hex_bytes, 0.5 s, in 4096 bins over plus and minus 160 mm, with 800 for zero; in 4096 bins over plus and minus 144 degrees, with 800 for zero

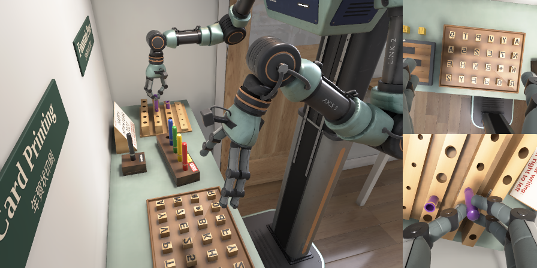R -196 504 1035, -9 100 -5, -77 -10 -63, 3, tips 0 -11 144, 12 10 146, -12 9 146. L 30 356 387, -36 93 -11, -29 0 96, 126, tips 0 75 145, 12 -74 147, -12 -74 147. Base. Camera 625, 0 56 83, 100 0 0

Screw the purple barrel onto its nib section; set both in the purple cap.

82781C80580E7AAB52FFF800800800800800800800800800800800800800800800000800800800800800800800800800800800800
